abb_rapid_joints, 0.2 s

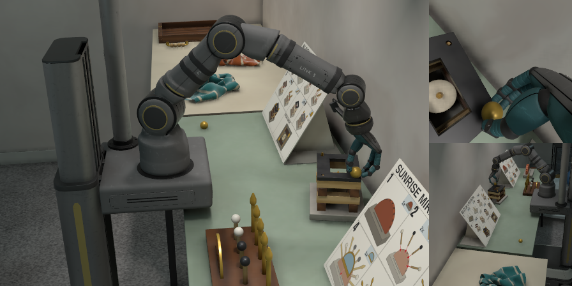R joints 18 35 2 84 5 45 -23, 538 -122 136, -35 -3 -94, 94 4 -35, 25, tips 12 19 105, 18 57 106, 4 56 106. Torso joints 555. Base. Camera 100 -1430 836, 6 91 -42, 100 -8 -3
MoveAbsJ [17.9,34.9,1.7,84.3,4.9,45.1,-22.5], vmax, fine, tool0;
g_MoveTo 24.8;
Set_thumb [12.0,19.0,104.9];
Set_index [17.8,56.7,106.0];
Set_middle [3.6,56.0,105.6];
Set_torso [555.5];
Set_base [0.0,0.0,0.0];

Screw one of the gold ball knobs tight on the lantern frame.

g_MoveTo 6.8;
Set_thumb [16.1,53.4,90.7];
Set_index [16.9,35.5,97.0];
Set_middle [3.6,44.5,100.3];
Set_base [-0.1,0.0,0.0];
